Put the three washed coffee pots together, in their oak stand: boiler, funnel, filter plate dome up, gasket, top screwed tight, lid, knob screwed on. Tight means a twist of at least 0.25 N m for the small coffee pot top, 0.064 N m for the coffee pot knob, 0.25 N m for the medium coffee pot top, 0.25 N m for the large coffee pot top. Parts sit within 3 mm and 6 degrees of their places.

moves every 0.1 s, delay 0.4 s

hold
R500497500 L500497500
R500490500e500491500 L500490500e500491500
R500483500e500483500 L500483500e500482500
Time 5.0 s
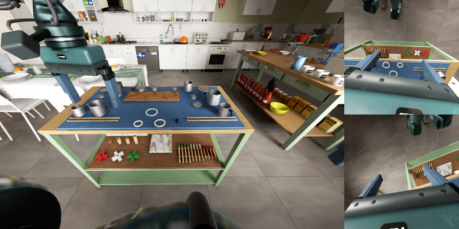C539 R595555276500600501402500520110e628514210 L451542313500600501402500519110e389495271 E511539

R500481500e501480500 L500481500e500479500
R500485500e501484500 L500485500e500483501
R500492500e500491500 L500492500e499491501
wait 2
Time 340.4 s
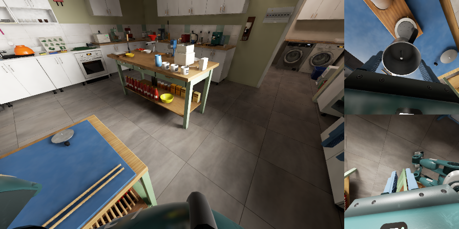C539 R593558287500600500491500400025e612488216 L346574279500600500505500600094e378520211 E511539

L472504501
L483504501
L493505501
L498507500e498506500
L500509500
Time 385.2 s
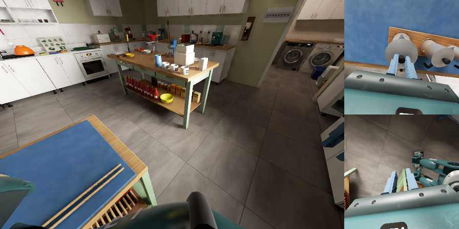C539 R593558287500600500491500400025e612488216 L330573279500600500432500427018e373527218 E511539

L499500500500440501500e502493500
L500500500500439500500
L500499500500440500500
L500499500500439501500e502493500
L500500500500440501500
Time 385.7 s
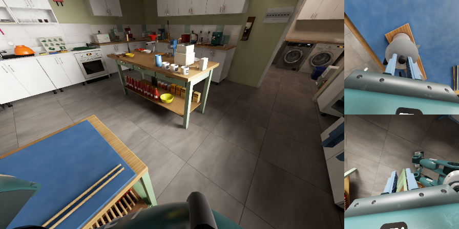C539 R593558287500600500491500400025e612488216 L330573280500600500532500405027e373524219 E511539

L500500500500440500500
L500500500500441500500
L500500500500440501500e502492501
L500500499500440501500
L499500500500440500500
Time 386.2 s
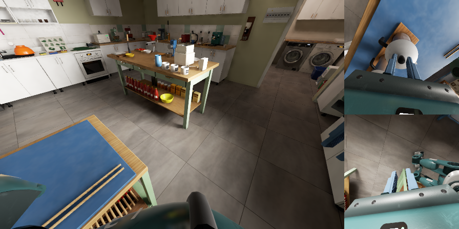C539 R593558287500600500491500400025e612488216 L330573280500600500599500486027e374520219 E511539

L500500500500440500500
L500499500499440500500
L500499499499440500500e504489504
L500500500500441501500
L500500500500441501500
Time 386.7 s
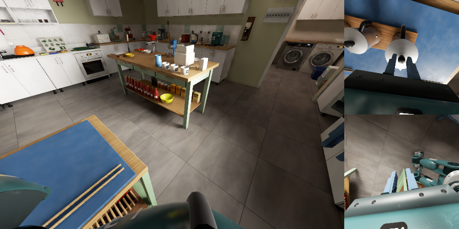C539 R593558287500600500491500400025e612488216 L330573280500600501548499588027e376513221 E511539

L500500500500440500500
L500500500500439500500e505488508
L500499499499440500500
L500499499499441500500
L500499500500440501500
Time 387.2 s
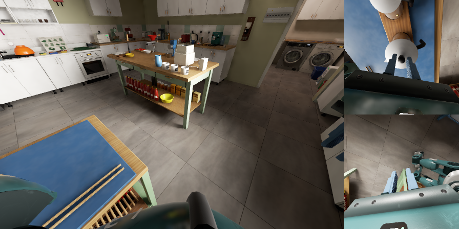C539 R593558287500600500491500400025e612488216 L330573280500600500453500588027e378507223 E511539

L500500500500444501473e506487510
L500500500500461500500
hold
L500501500500517500500
L500502500500546500500
